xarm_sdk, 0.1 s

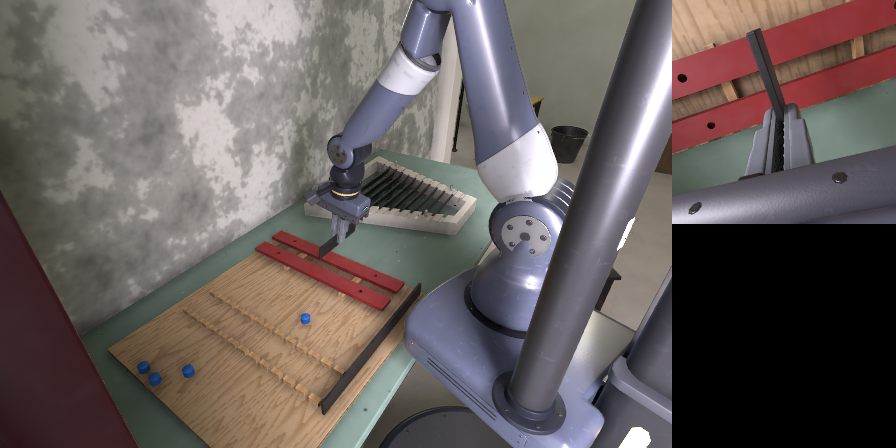R 437 102 120, 16 3 -99, 94 29 16, 5. Base. Camera -171 535 615, 70 -49 -53, -59 -81 -3
arm.set_servo_cartesian([436.5, 101.9, 120.0, 170.8, 0.9, 107.2])
arm.set_gripper_position(36)
base.move(0.0, 0.0, 0.0)

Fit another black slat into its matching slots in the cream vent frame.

arm.set_servo_cartesian([438.7, 44.5, 120.3, 168.9, 1.5, 107.1])
arm.set_gripper_position(0)
